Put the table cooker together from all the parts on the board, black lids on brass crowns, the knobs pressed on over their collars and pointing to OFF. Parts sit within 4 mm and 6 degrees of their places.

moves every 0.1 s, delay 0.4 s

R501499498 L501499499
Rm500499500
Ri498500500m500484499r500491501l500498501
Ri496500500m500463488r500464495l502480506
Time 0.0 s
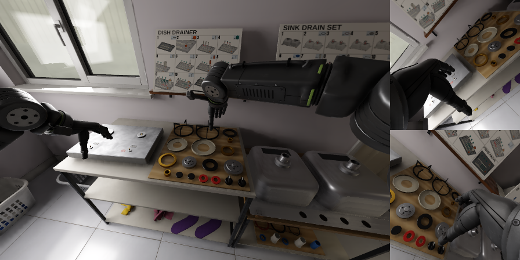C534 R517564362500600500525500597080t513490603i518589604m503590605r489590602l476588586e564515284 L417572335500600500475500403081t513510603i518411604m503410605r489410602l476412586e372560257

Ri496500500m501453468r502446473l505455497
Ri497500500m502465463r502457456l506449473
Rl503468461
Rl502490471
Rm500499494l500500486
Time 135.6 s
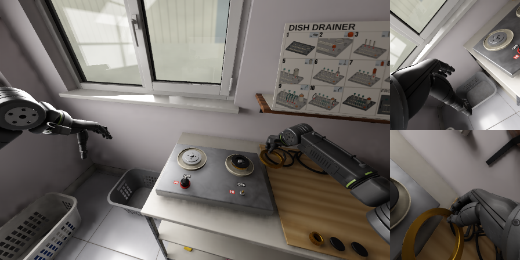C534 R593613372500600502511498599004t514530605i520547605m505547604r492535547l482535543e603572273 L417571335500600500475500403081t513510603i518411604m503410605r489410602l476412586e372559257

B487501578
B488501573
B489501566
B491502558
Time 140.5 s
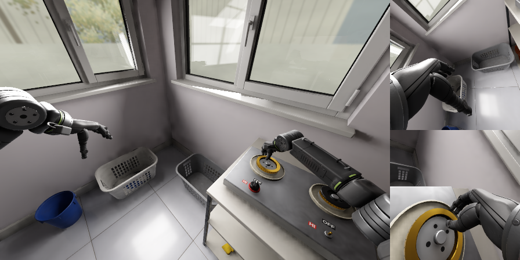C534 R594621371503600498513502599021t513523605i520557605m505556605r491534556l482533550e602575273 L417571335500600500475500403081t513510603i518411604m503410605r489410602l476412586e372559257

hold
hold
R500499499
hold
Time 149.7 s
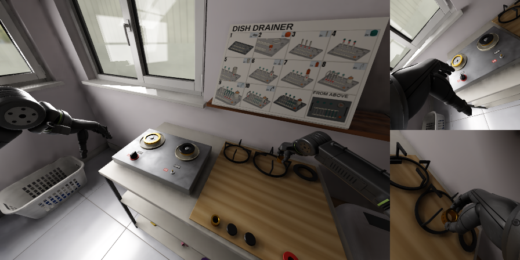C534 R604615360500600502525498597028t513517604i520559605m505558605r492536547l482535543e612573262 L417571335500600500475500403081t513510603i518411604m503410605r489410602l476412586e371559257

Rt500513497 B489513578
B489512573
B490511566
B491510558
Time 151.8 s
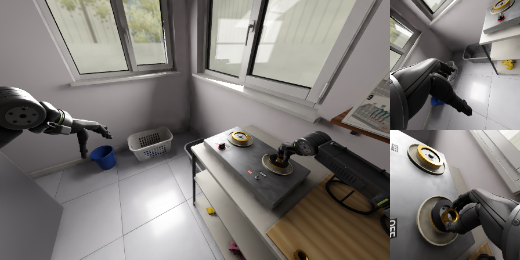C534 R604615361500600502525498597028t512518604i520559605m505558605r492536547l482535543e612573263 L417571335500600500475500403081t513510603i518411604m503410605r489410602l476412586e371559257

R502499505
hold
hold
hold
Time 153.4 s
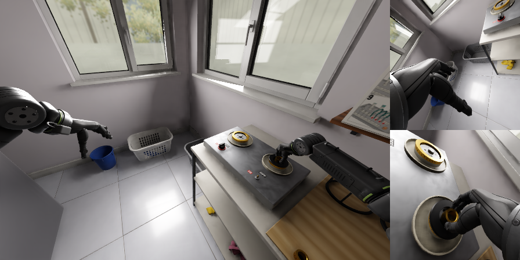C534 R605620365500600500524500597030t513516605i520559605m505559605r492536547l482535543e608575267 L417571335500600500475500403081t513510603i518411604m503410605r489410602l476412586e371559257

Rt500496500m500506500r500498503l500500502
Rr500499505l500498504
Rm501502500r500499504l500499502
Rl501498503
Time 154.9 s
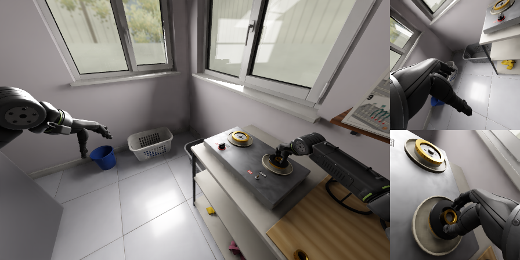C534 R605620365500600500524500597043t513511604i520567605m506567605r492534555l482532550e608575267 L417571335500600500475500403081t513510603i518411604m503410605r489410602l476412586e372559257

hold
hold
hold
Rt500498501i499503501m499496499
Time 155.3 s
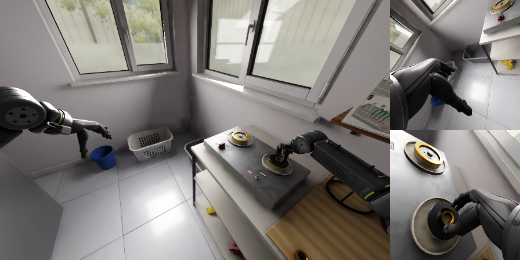C534 R605617365500600500524500597043t513511604i520567605m506567605r492534555l482532550e608573267 L417571335500600500475500403081t513510603i518411604m503410605r489410602l476412586e372559257

Rt500491501i497511501m499485491
Rt500484500i495517500m499474476
Rt500482498i494517498m500475465
Rt500487498i495511497m501487470
Rm501496482
Rt500497499
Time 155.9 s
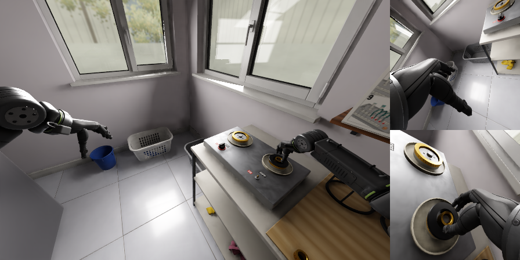C534 R605616365500600500524500597047t513506605i519575607m505556599r492534555l482532550e608573267 L417571335500600500475500403081t513510603i518411604m503410605r489410602l476412586e371559257

Rm500499497
hold
R505499496500502500500t500509501i500494501
R514499492500505500500t500515501i500489501
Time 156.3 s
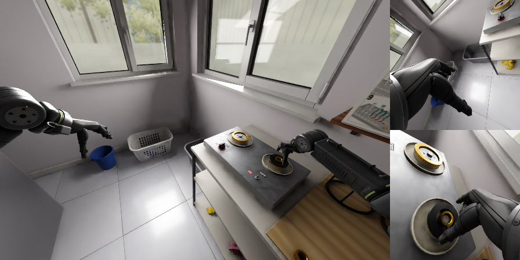C534 R605616365500600500524500597059t512490603i513587604m505537565r492534555l482532550e608573267 L417571335500600500475500403081t513510603i518411604m503410605r489410602l476412586e371559257

R528502484500510500500t500515501i500488500
R542508477500516500500t500513500
R551513472500520500500t500507500i500492499e515500478
R556515470500522500500t500507500i500495500
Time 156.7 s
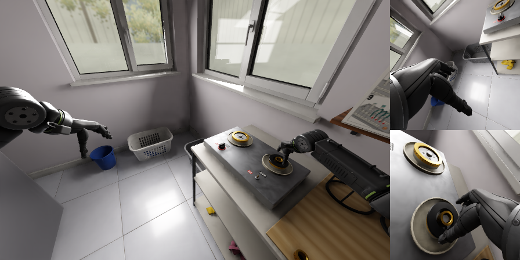C534 R607616364500600500526500596048t513497604i513581606m505536563r492534555l482532550e609573266 L417571335500600500475500403081t513510603i518411604m503410605r489410602l476412586e372559257

R550515473500520499500t500505500i500494500
R539513478500517499500i500495500
R525510486500511499500t500506500i500493500m500500499
R513505492500506500500t502525494i503474494m500500498r500500498l500501499
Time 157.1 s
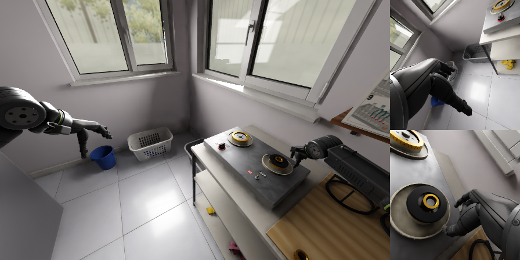C534 R622620356499600500546500589030t513510604i513570605m505536563r492534555l482532550e614574259 L417571335500600500475500403081t513510603i518411604m503410605r489410602l476412586e371559257

R505501497t500505499i500494499m500500499r499500500l500501500
Rt500494501i499507501m500500501r500500501l500500501
Rm500500501
Ri499508501
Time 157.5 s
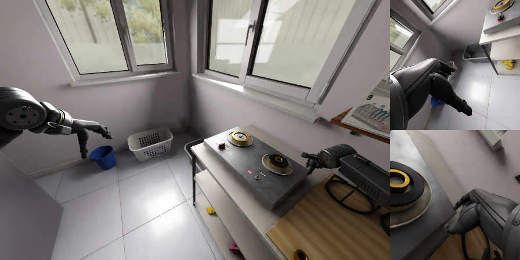C534 R633624350500600500559500581014t513520604i514558605m505536562r492534555l482533550e616575255 L417571335500600500475500403081t513510603i518411604m503410605r489410602l476412586e371559257

hold
B498495497
B494485493
B488474487
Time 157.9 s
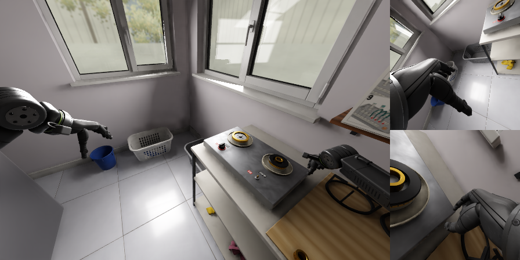C534 R633624350500600500560500580022t513515605i513564605m505536562r492534556l482533550e616575255 L417571335500600500475500403081t513510603i518411604m503410605r489410602l476412586e371559257

B484464482
B480455477
B476448474
B473442471
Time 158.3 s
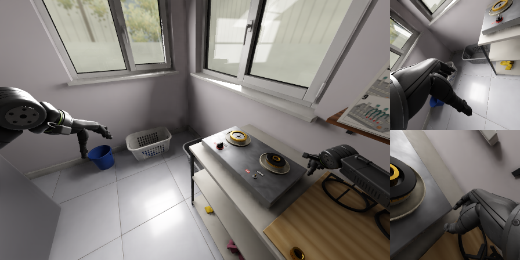C534 R634624349501600500560500580024t513514605i513565605m505536562r492534556l482533550e616575255 L417572335501600500475500403081t513510603i518411604m503410605r489410602l476412586e372559256

B472439469
R500499498 B471437467
B471438467
B472440469
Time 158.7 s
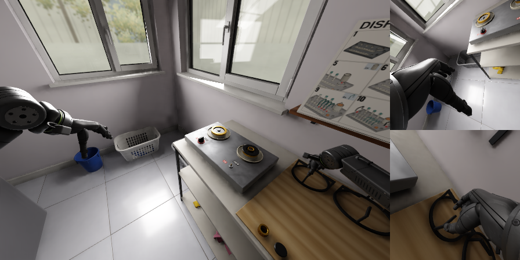C534 R634624350500600500560500580024t513514605i513565605m505536562r492534556l482533550e613575258 L417571335500600500475500403081t513510603i518411604m503410605r489410602l476412586e369559258

B474444472
B477449474
B481457478
B485466483
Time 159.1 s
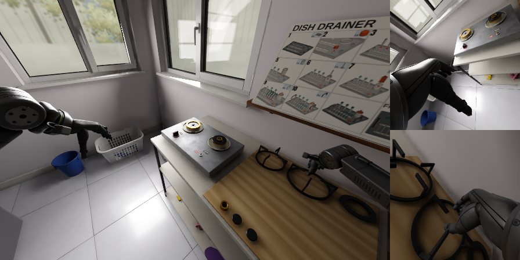C534 R633624350500600500560500580024t513514605i513565605m505536562r492534556l482533550e612575259 L417571335500600500475500403081t513510603i518411604m503410605r489410602l476412586e368559258

B489476488
B494487493
hold
hold
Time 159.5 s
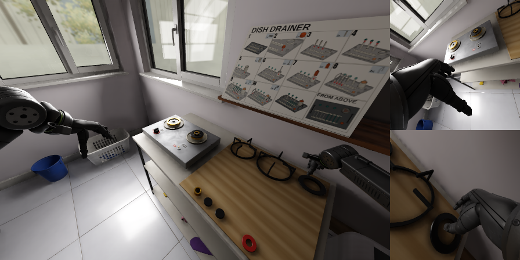C533 R633625350499600500560500580024t513514605i513565605m505536562r492534556l482533550e614575256 L417571336499600500475500403081t513510603i518411604m503410605r489410602l476412586e370559258

hold
hold
hold
hold
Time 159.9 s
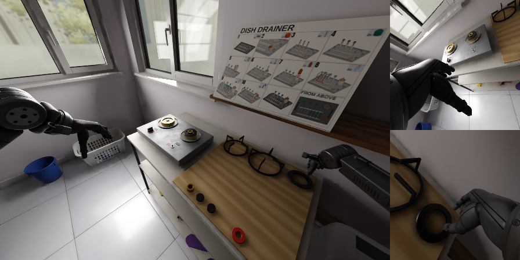C534 R633624350500600500560500580024t513514605i513565605m505536562r492534556l482533550e615575256 L417571336500600500475500403081t513510603i518411604m503410605r489410602l476412586e371559258

hold
hold
R500508500
R500517500
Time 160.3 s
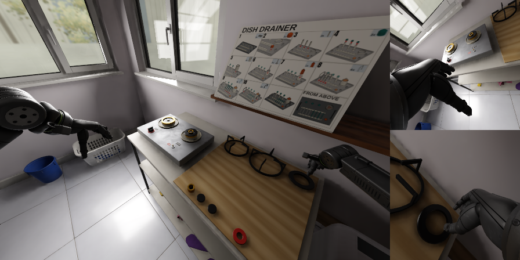C534 R633624350500600500560500580024t513514605i513565605m505536562r492534556l482533550e616575255 L417571335500600500475500403081t513510603i518411604m503410605r489410602l476412586e371559257

R500529501
R500536501
R499536501
R500532500
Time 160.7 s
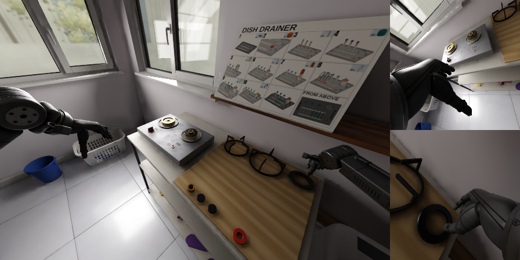C534 R633626350500600500560500580024t513514605i513565605m505536562r492534556l482533550e615576256 L417571335500600500475500403081t513510603i518411604m503410605r489410602l476412586e371559257

R499523500
R500516499t500498500i500502500
Rt500492500i500508500
Rt500487500i500513500
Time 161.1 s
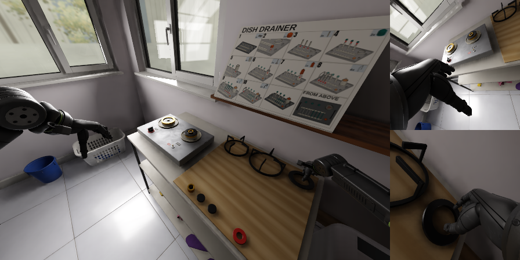C534 R633638351500600500560500580024t513514605i513565605m505536562r492534556l482533550e612581258 L417571335500600500475500403081t513510603i518411604m503410605r489410602l476412586e371559257

Rt500483500i500517500
R500500499t500478498i500523498
Rt500474496i501525495
Rt500471493i501527493
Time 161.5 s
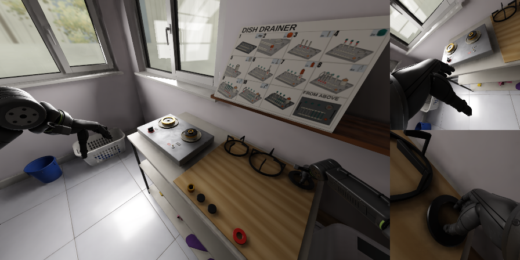C534 R633643351500600500560500580028t513511605i513567605m505536562r492534556l482533550e611582258 L417571335500600500475500403081t513510603i518411604m503410605r489410602l476412586e371559257

Rt500468491i501529491
Rt499467490i500531490
Rt500466490i500534488
Rt499464489i500537486
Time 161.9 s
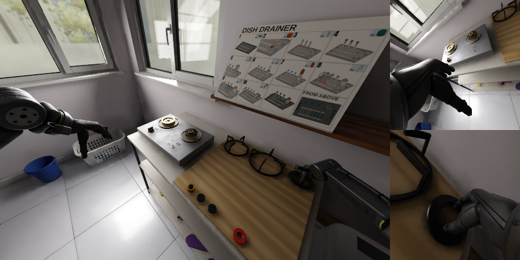C534 R633642351500600500560500580029t513510607i513569608m505536562r492534556l482533550e611582258 L417571335500600500475500403081t513510603i518411604m503410605r489410602l476412586e372559258

Rt496463489i500540485
Rt499461487i500542483
Rt499460485i500544481
Rt502458483i500546480
